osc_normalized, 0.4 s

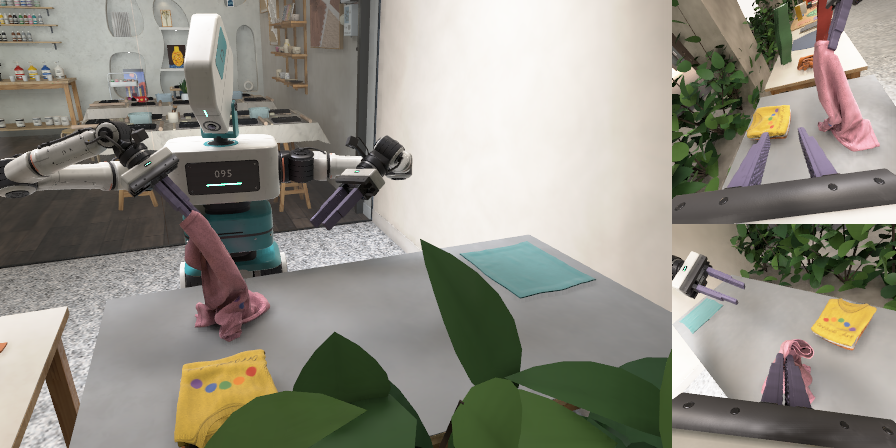R 392 -69 1094, 35 63 -70, 56 -74 -38, 4. L 467 228 1081, 40 -74 -53, -92 -33 -23, 49. Base. Camera 1415 45 1478, -90 20 -38, 22 98 0

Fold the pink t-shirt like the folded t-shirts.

[0.133, 0.013, 0.475, -0.093, -0.287, 0.033, 1.00, 0.000, -0.001, 0.020, -0.079, -0.021, 0.024, 0.23, 0.000, 0.000, 0.000]
